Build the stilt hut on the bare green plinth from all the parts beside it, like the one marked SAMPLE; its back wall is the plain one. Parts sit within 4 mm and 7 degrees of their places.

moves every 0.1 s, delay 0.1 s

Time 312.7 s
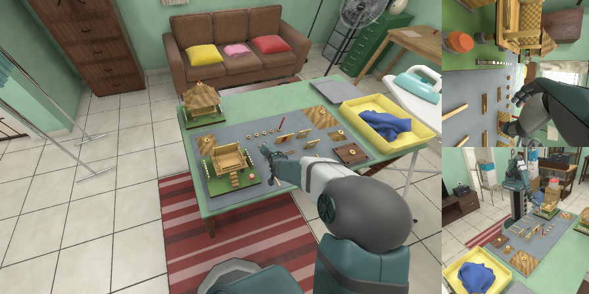C554 R563673364556571543439501579044t515517624i521577625m504576626e548564267 E572554

hold
hold
hold
hold
hold
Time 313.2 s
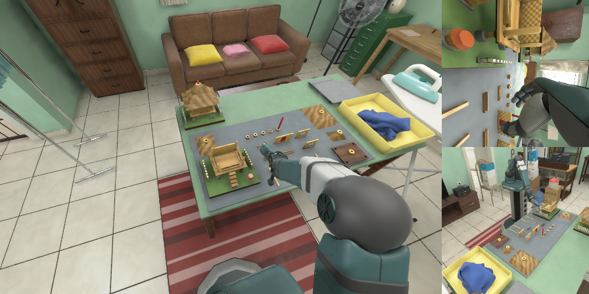C554 R563673364556571543439501579044t515517624i521577625m504576626e548564267 E572554

R505501502500501500500t500507500i500493500m500492500
R511501505500502500500t501503500i500498500m500498500
R521502510501504500500t501512498i500493499m500496499
R530502514501505500500t500504500i500495500m500494500
R539502518501507500500t500503500m500495500
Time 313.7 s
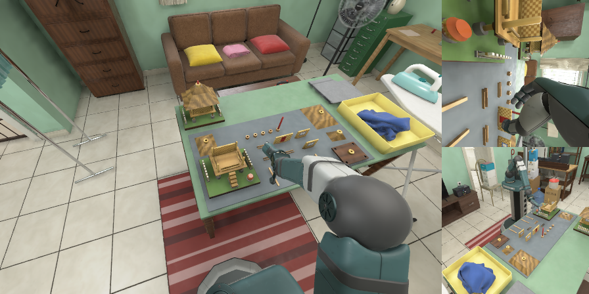C554 R567673366557571542441500580035t515523624i521572625m504572625e550566268 E572554

R545501521501507501500t500501501i500496500m500495500
R548502522501508501500t500504499m500498499
R548502522502507500500t501514496i500491497m500495498
R548502521502507500500t500503500i500498500m500499500
R548502521502507500500t500507498i500495499m500497499
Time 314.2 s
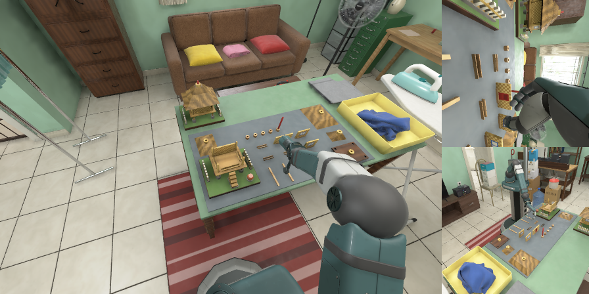C554 R590674377561571535451498587019t516531623i521564624m505565624e559575272 E572554

R548502522502507500500t499496501i500502501m500501500
R548502522502506500500t499494502i500503501m500502501
R545502520501506500500
R540503518501505500500t500496501
R530507514i500501500
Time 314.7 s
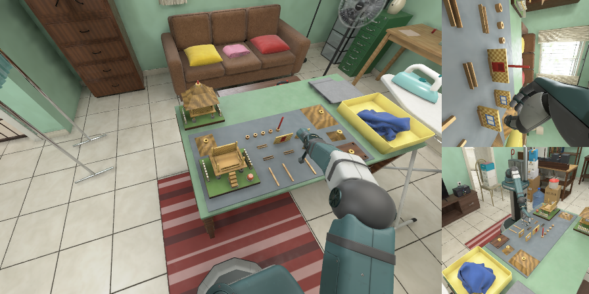C554 R614674387564571530462496592021t515529624i521565625m504566625e569589276 E572554

R519513509501502499500
R509515504
R503513501
R500508500501500500500
R499504500
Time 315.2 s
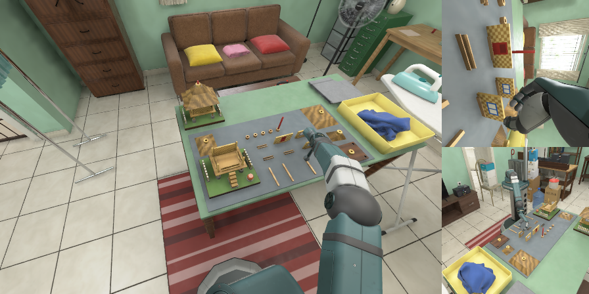C554 R623680392565570528465496594023t515528624i521565625m504566625e573601278 E572554

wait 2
R500501500
hold
R500502500
R500505500
R500509500
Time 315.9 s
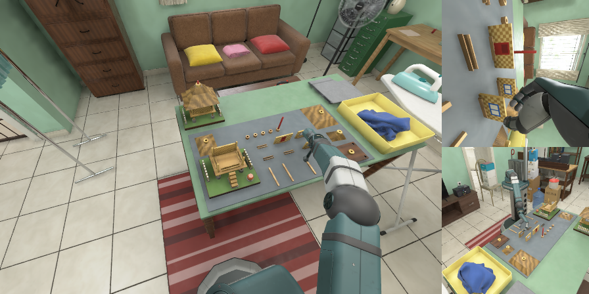C554 R623681392565570528465495594023t515528624i521566625m504566625e573602279 E572554

R500514500
R500518500
R500516500
R500512500
hold
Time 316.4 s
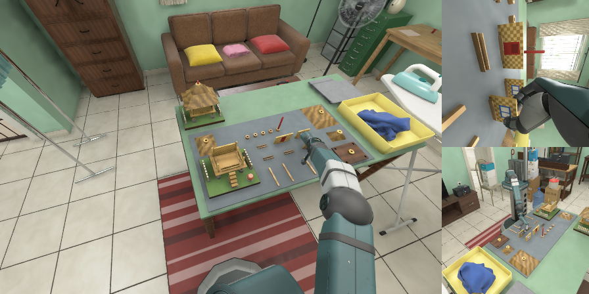C554 R623687392565570528465495594023t515528624i521566625m504566625e573607279 E572554

hold
R500501500
Rt500505500i500496500m500495500
hold
Ri500496500m500495500
Rt500504500i500495500m500495500
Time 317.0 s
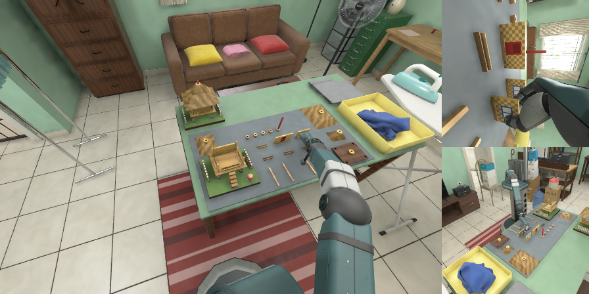C554 R623688392565570528465495593015t515532624i521562625m504562625e573608279 E572554

Rt500504500m500495500
Rt500504500i500495500m500495500
Rt500504500i500495500m500494500
Rt500504500i500495500m500494500
Rt500499500i500495500m500499499
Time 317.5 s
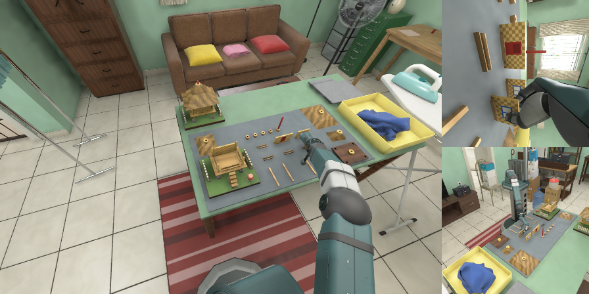C554 R623688392565570528465495593004t515536625i521556626m504555626e573608279 E572554

Rt500503499i500498499m500498499
Rt501509497i500496498m500497498
Rt501515495i499494497m500496498
Ri499493497m500496498
Rm500495498
